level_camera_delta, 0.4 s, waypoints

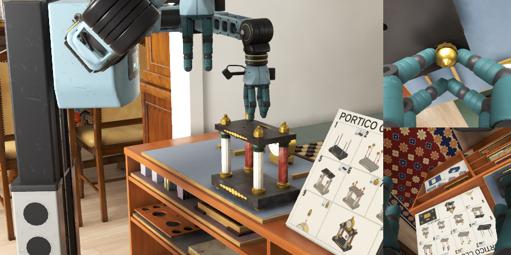R 8 179 1232, 0 100 0, 1 0 100, 112, tips 19 -66 131, 19 66 131, -19 66 131, -19 -66 131. L 164 394 1665, 0 100 0, -9 0 100, 18, tips 18 16 131, 19 -18 131, -19 -5 127, -19 6 127. Base. Camera 603, -1 25 97, 100 2 0

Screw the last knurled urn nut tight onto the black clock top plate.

R500500500500500500500i500500500m500500500 L494500483500609500485t500485494i500524489m500510495r500490495
